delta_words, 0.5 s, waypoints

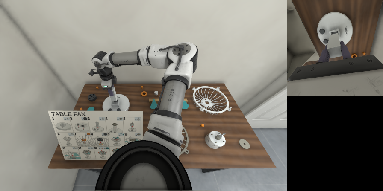R -196 535 457, 0 100 0, -3 0 100, 33. Base. Head 0 52. Camera 700, 0 78 62, 100 0 0

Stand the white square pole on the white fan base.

R left 1 down 17 cw 1 close 33 B500500500 E499499
